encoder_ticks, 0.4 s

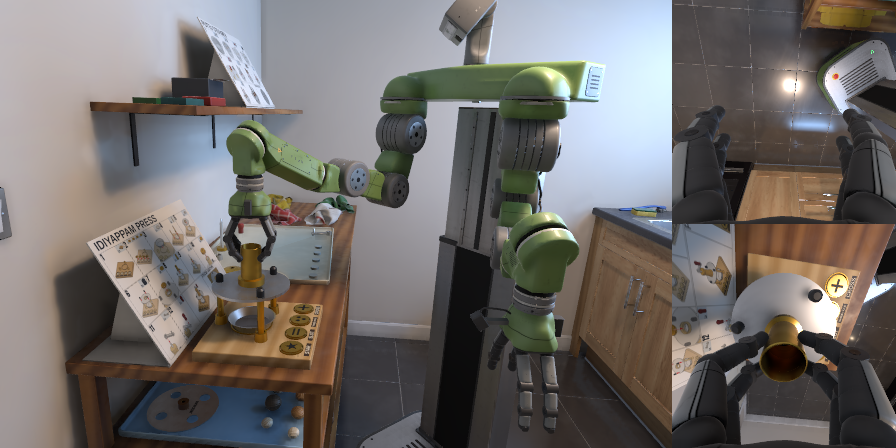R joints -7 17 77 21 115 154 -28, 585 -135 1056, 0 0 -100, -87 49 0, 31, tips 19 -24 146, 18 23 146, -18 23 146, -18 -24 146. L joints 38 -34 82 67 67 -156 82, 358 411 949, 0 0 -100, -61 -79 0, 126, tips 18 74 147, 18 -74 146, -18 -74 147, -18 74 147. Torso joints 739. Base. Camera 949 711 1378, -56 -79 -26, -82 57 4
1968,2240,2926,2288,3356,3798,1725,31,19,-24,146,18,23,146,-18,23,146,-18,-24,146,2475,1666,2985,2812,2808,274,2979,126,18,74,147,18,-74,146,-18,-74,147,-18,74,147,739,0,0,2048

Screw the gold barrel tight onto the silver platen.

1967,2238,2919,2295,3357,3795,2324,16,19,-21,145,18,17,144,-18,19,145,-18,-19,144,2476,1666,2975,2816,2795,288,2965,126,18,74,146,18,-75,146,-18,-74,147,-18,74,147,743,0,0,2048
